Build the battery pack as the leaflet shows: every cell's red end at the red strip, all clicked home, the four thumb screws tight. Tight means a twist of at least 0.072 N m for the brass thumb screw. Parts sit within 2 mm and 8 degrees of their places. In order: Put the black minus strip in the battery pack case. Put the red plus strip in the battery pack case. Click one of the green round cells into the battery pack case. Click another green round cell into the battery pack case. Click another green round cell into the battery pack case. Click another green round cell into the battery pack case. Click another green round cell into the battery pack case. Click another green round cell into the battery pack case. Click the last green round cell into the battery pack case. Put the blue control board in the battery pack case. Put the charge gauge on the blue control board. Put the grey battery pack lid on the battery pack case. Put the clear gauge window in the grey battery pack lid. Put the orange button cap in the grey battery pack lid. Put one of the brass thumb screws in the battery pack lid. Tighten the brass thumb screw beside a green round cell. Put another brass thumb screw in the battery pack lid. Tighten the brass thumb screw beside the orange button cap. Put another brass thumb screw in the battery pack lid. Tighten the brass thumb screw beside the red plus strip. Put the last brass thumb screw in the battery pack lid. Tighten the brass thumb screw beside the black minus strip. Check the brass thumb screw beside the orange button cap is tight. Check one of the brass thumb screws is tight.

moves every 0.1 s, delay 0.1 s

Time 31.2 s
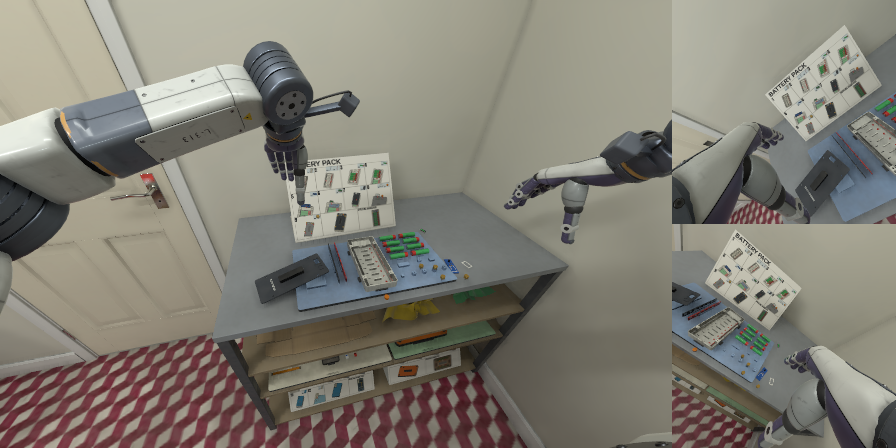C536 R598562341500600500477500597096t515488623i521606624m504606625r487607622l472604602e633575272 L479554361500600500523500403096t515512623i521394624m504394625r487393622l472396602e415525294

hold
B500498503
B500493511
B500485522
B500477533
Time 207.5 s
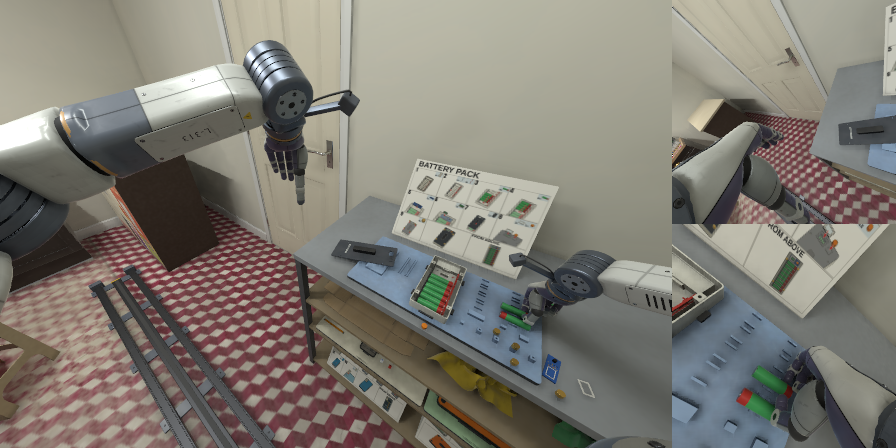C536 R624636335482595476558530576008t517530606i518564607m507543574r490540566l479539559e637543257 L479554361500600500523500403096t515512623i521394624m504394625r487393622l472396602e415525294

R500502500t500504500i500496500
R500501501
Rt500504500i500495500
R500501501t500498500i500495500
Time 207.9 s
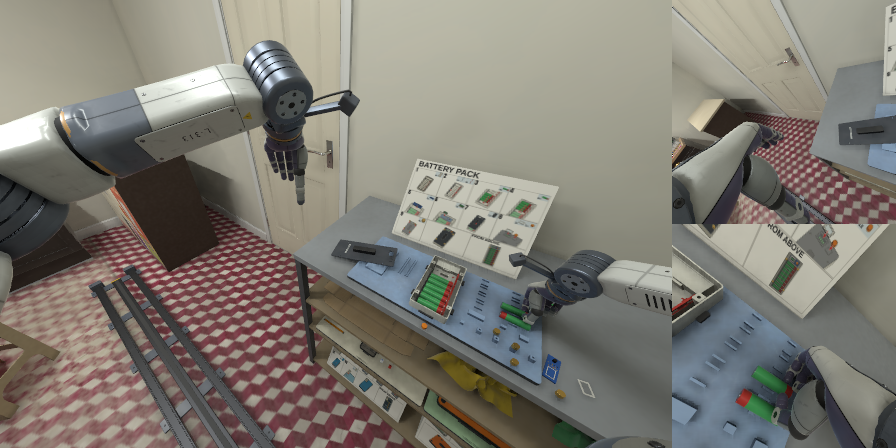C536 R624636335482595476558530576005t517532607i518561608m507543574r490540566l479539559e637543257 L479554361500600500523500403096t515512623i521394624m504394625r487393622l472396602e415525294

Rt501502498i501497498
Rt501508496i501494496m500500497r500500497l500500497
Rt502513494i502491494l501500497
R500501500t501512494i502491495m500500497r500500497
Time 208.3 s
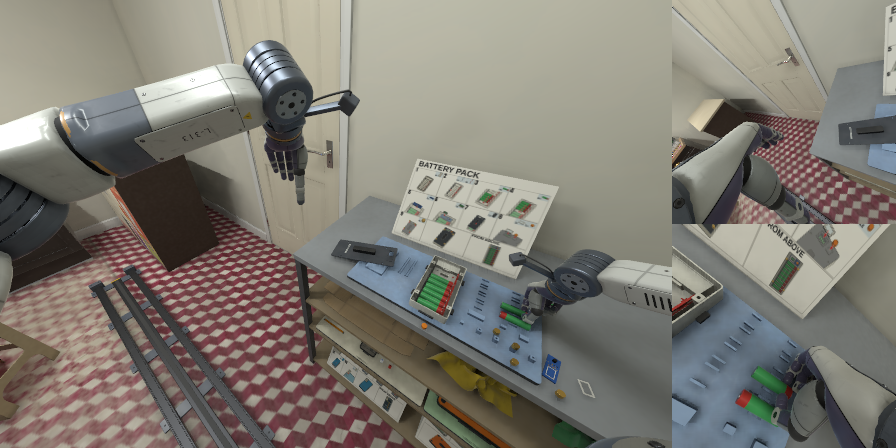C536 R624636335482595476558530576005t518532607i518560607m507543571r490540563l479539557e637543257 L479554361500600500523500403096t515512623i521394624m504394625r487393622l472396602e415525294

Rt501513494i502489495m500500497r500500497l501501498
Rm500500497l501501498
Rm500500497r500500497l500500498
Rm500500497r500500497l500500498
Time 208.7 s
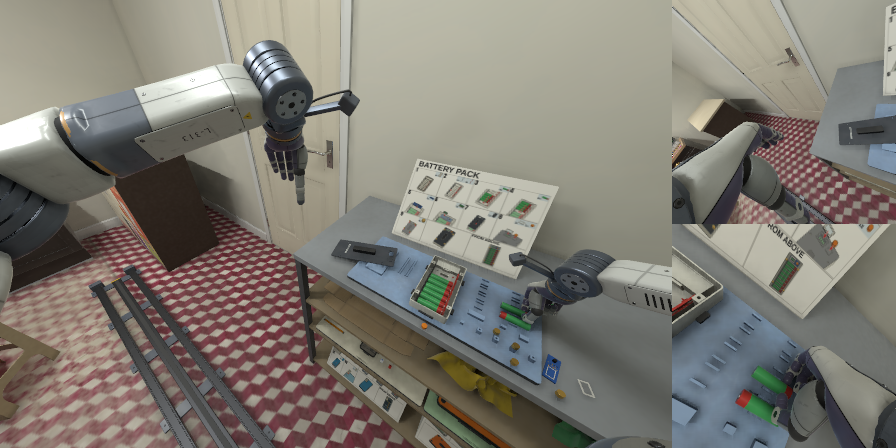C536 R624636335482595476558530576005t518532607i518560608m507543568r490540560l479540555e637543257 L479554361500600500523500403096t515512623i521394624m504394625r487393622l472396602e416525294

hold
R500501500t501513493m500500497r500501498l500501498
R500499500
R500496500
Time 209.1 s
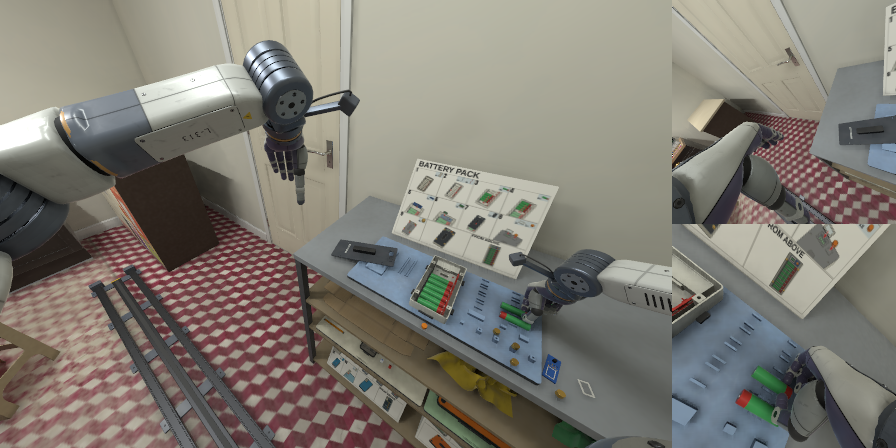C536 R624636335482595476558530576005t518532607i518560608m507543565r490541558l479541552e637543257 L479554361500600500523500403096t515512623i521394624m504394625r487393622l472396602e415525294

R500491500m500501498r499501499l500501499
R500485500
R500478500
R499474501m500501500r500501499
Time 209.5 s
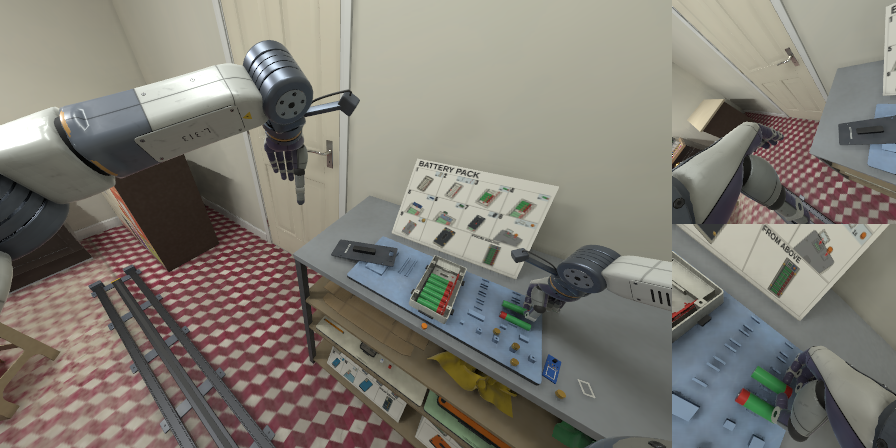C536 R624631335482595476558530576005t518532607i518561608m507544563r490542557l478542552e637541255 L479554361500600500523500403096t515512623i521394624m504394625r487393622l472396602e415525294

R496473504
R488478509501500500500
R480488516502500500500
R470496523503501499500
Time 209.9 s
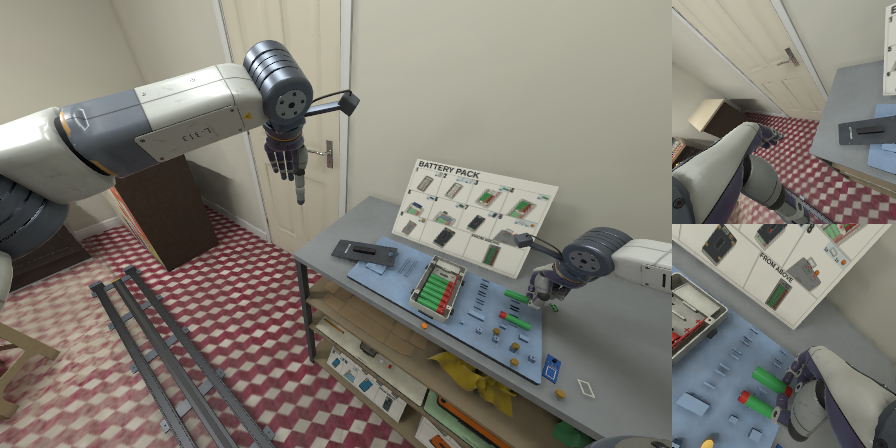C536 R619622339482596477558529576005t518532607i518561608m507545563r490542556l478542551e637541255 L479554361500600500523500403096t515512623i521394624m504394625r487393622l472396602e415525294

R462499530504500499500
R457500534505500499500
R455500536505500499500
R455501536505501498500
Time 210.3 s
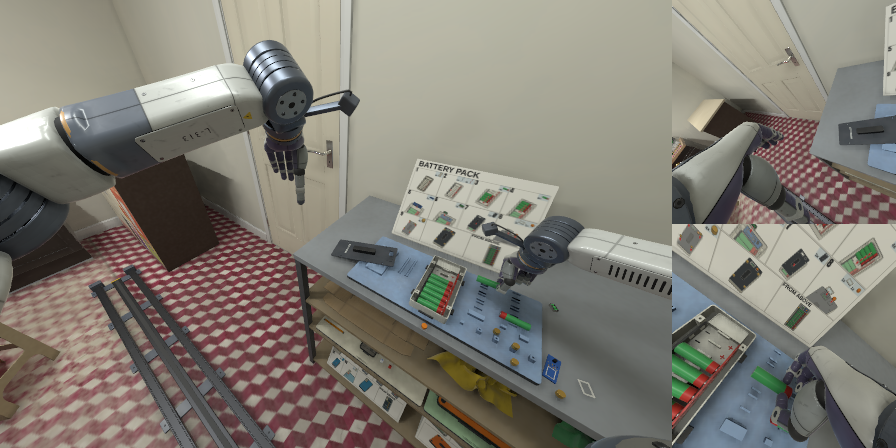C536 R604622350483597483559524577005t518532607i518561608m507545563r490542556l478542551e636554267 L479554361500600500523500403096t515512623i521394624m504394625r487393622l472396602e415525294

R457502534505501498500
R463505529504500499500e485532535
R471509522503500499500
R482512514502500499500
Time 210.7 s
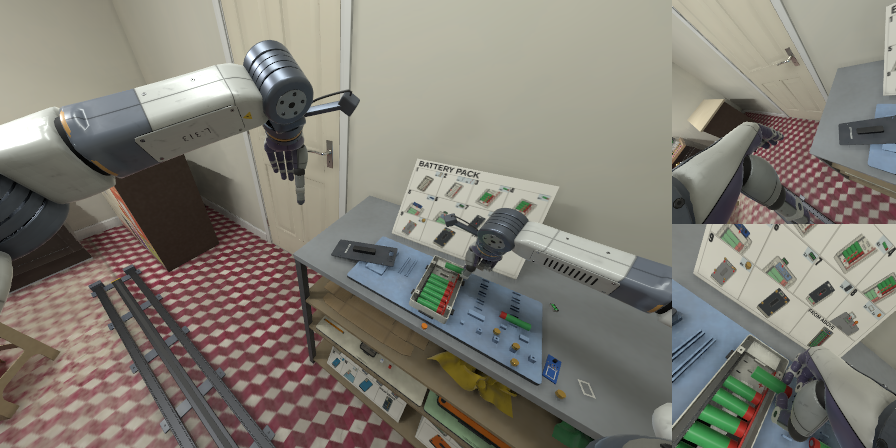C536 R590624362485598488559519578005t518532607i518561608m507545563r490542556l478542551e631567280 L479554361500600500523500403096t515512623i521394624m504394625r487393622l472396602e415525293

R490513506
R497510503501500500500
hold
R500503500
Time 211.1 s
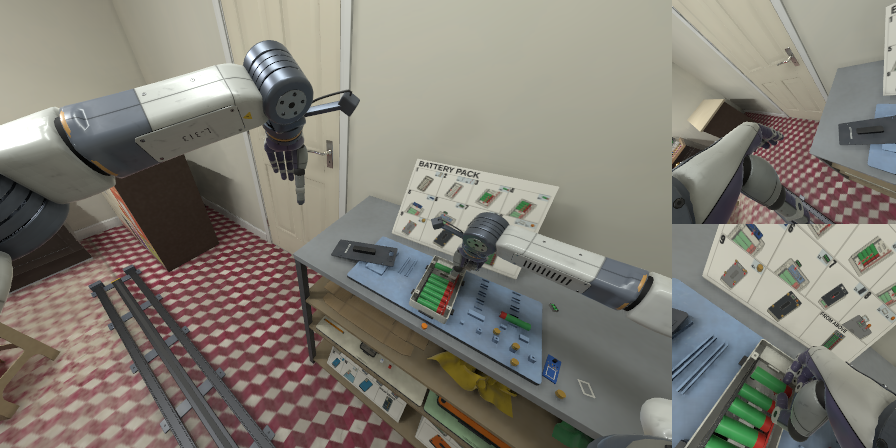C536 R587628364486598489560517578005t518532607i518561608m507545563r490542556l478542551e629570283 L479554361500600500523500403096t515512623i521394624m504394625r487393622l472396602e415525294

hold
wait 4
R500501500
R500503499
R500505499500499500500
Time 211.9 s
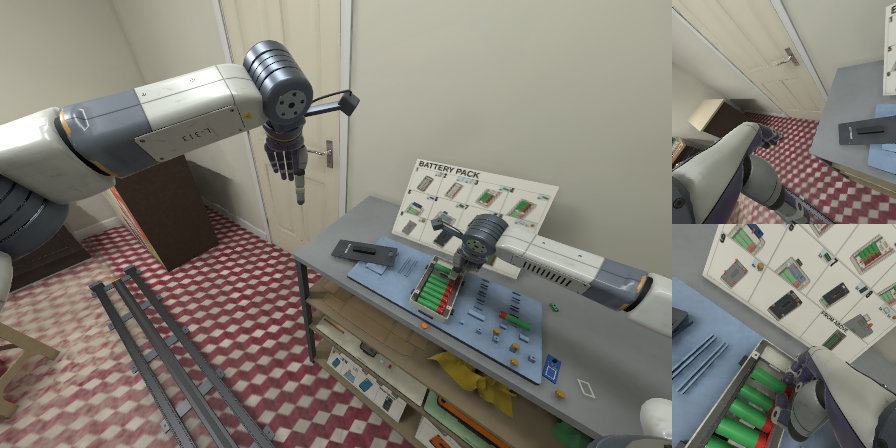C536 R587629364486598489560517578005t518532607i518561608m507545563r490542556l478542551e629570283 L479554361500600500523500403096t515512623i521394624m504394625r487393622l472396602e415525294

R500507499
R500507500
R500507500
R500505500
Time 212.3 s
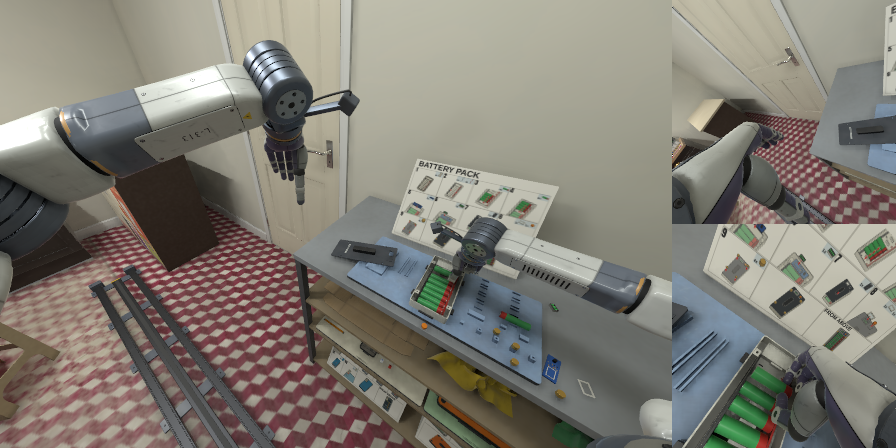C536 R587632364486598489559517579005t518532607i518561608m507545563r490542556l478542551e629571283 L479554361500600500523500403096t515512623i521394624m504394625r487393622l472396602e415525294

R500505500
hold
R499502500
hold
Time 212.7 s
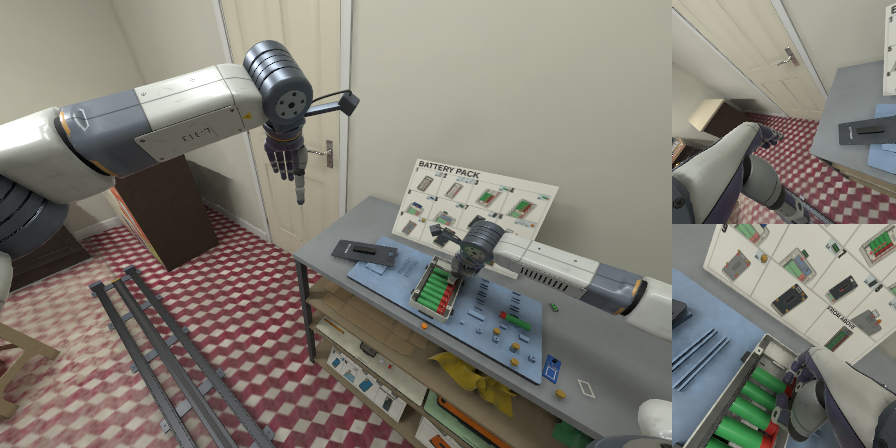C536 R587633364486598489559517579005t518532607i518561608m507545563r490542556l478542551e629571283 L479554361500600500523500403096t515512623i521394624m504394625r487393622l472396602e415525294

hold
R500500500t500506497i501494497
Rt500499500i500499500
Rt500498500i500502500
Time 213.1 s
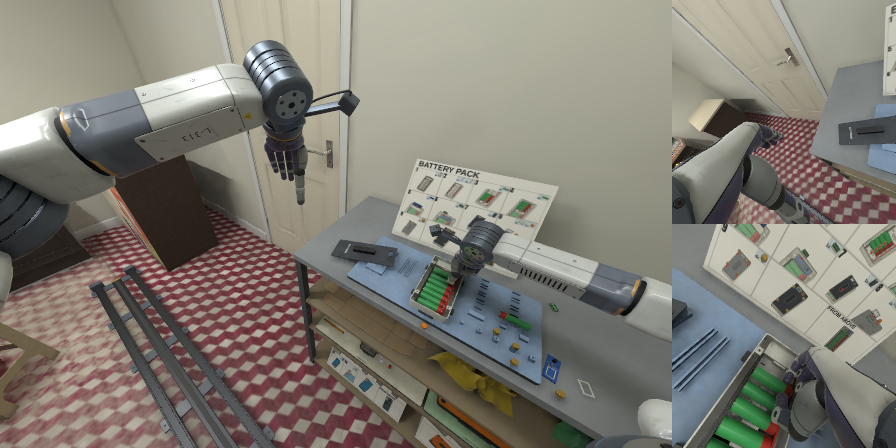C536 R587633364486598489559517579006t518532607i518561608m507545563r490542556l478542551e629571283 L479554361500600500523500403096t515512623i521394624m504394625r487393622l472396602e415525294

Rt500496501i500503500
Rt500497500
Rt500499500i500502500m500499503r500499502l500499501
Rm500499505r500498503l500498504
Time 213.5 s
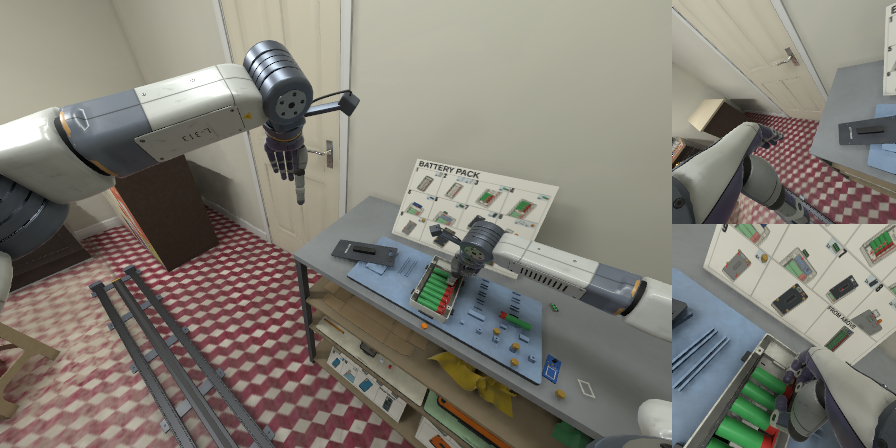C536 R587633364486598489559517579010t518529607i518564608m507545564r490542557l478541552e629571283 L479554361500600500523500403096t515512623i521394624m504394625r487393622l472396602e415525294

R500498500t500501500m500499507r500499506l500499503
R500495500m500500506r500499504
R500492501m499500505l501498503
R498492504499500499500m499500504r500500502l501498503
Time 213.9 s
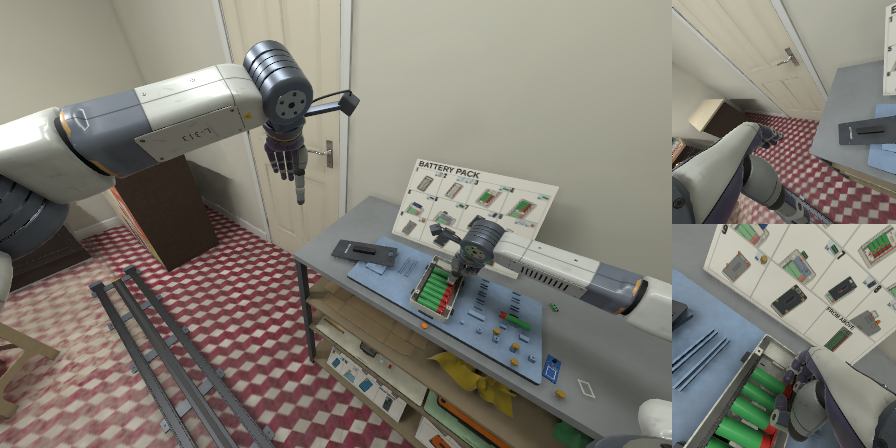C536 R587631364486598489559517579009t518529607i518564608m507544572r490540562l478540555e629571283 L479554361500600500523500403096t515512623i521394624m504394625r487393622l472396602e415525294

R496495511498500498500r500500502l501499503
R494499514498500497500r500500502
R495503513498500497500r500500502l500500501
R497506508r500500502l500500501
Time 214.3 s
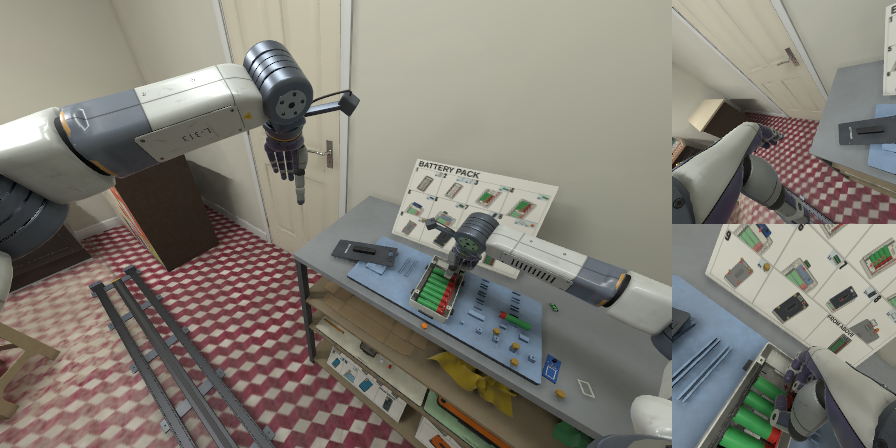C536 R585631369489598486560517578009t518529607i518564608m506544574r490540565l479538558e626574287 L479554361500600500523500403096t515512623i521394624m504394625r487393622l472396602e415525293

R500507503
R501508500l500501501
R500510499
R500510500
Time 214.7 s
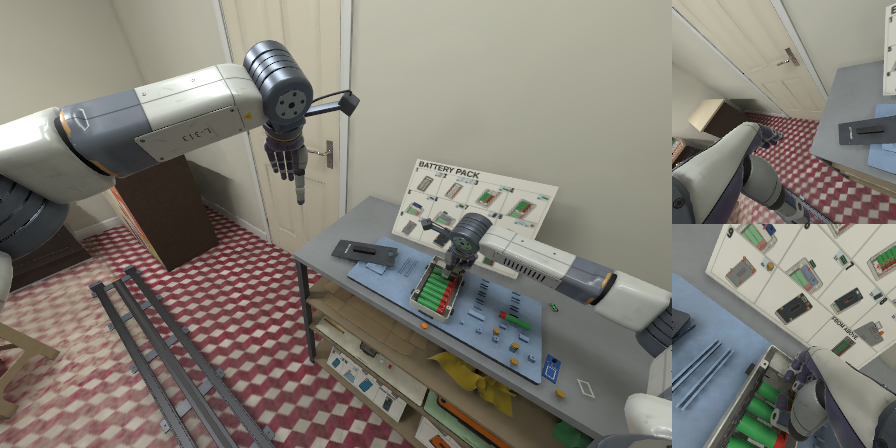C536 R585633370489599487560517578008t518530605i518564608m506544574r490540566l478539559e625576289 L479554361500600500523500403096t515512623i521394624m504394625r487393622l472396602e416525294

R500508500
hold
R501506500
Rt500499503
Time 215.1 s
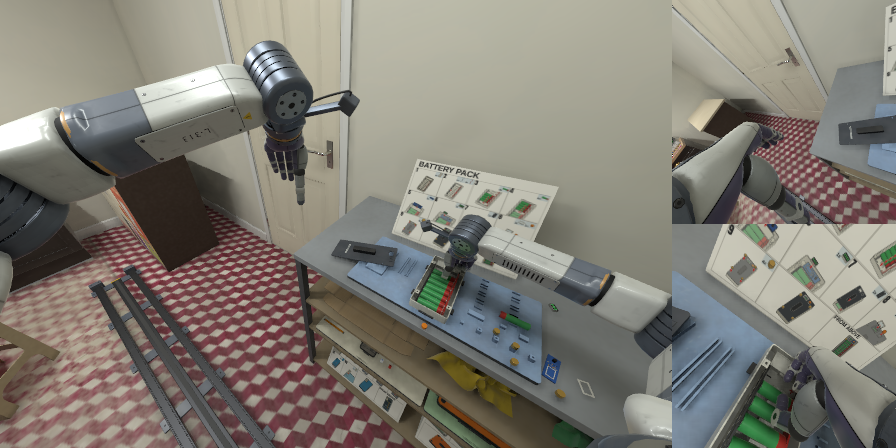C536 R585633370489599487560517578008t517530605i518564608m506544574r490540566l478539559e625576289 L479554361500600500523500403096t515512623i521394624m504394625r487393622l472396602e416525294

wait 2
Rt501498503
R500505499
R500503499
R501500499499499500500t501498504
R501494499500498500500
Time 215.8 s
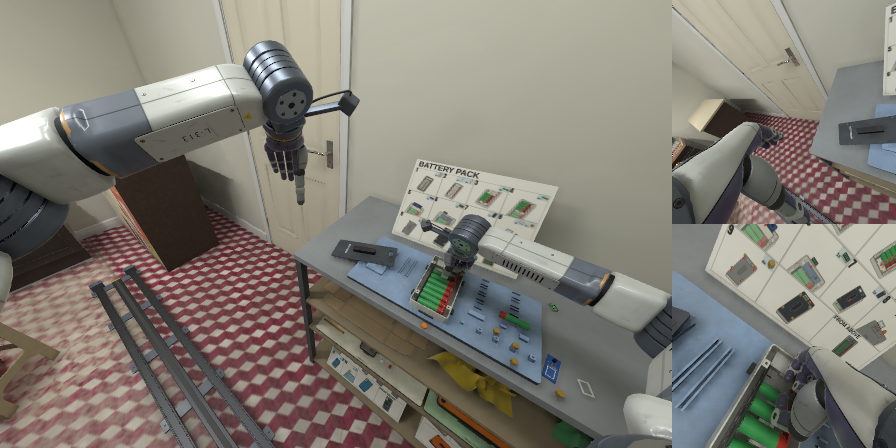C536 R585633370489598486560517578008t518531606i518564608m506544574r490540566l478539559e625576289 L479554361500600500523500403096t515512623i521394624m504394625r487393622l472396602e415525294

R502489497500494500500t500497503
R503484495501488499500
R505484492501482499500t499500498
R507487490501477499500t500501497
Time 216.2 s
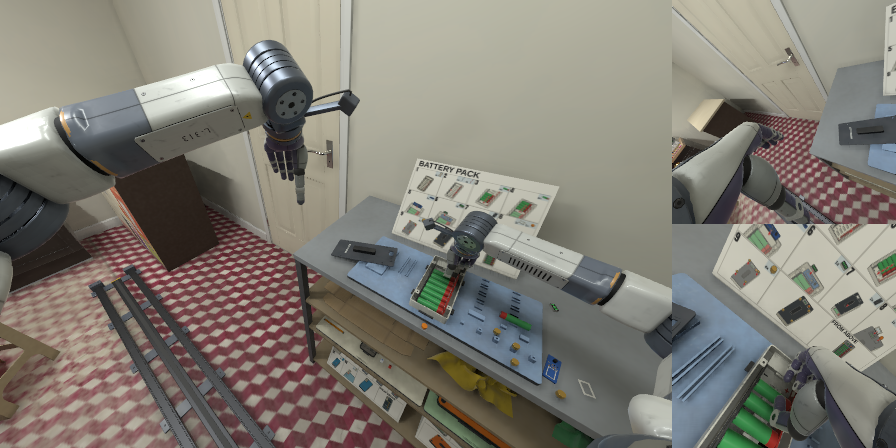C536 R586629368492599486551517585010t518528609i518564608m506544574r490540566l478539559e628572285 L479554361500600500523500403096t515512623i521394624m504394625r487393622l472396602e415525294

R509493488501472500500
R510497487502468500500t500501499
R511499485502465500500
R511499484502464500500
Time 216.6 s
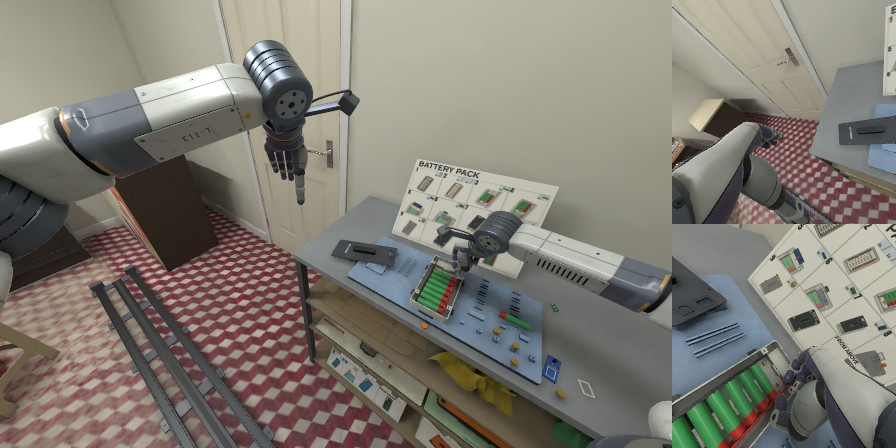C536 R590626363498599485515515598009t518529606i518564608m506544574r490540566l478539559e633563275 L479554361500600500523500403096t515512623i521394624m504394625r487393622l472396602e415525294

R511499484502463501500
R511500484502463501500
R511500485502464501500
R512501484502464501500
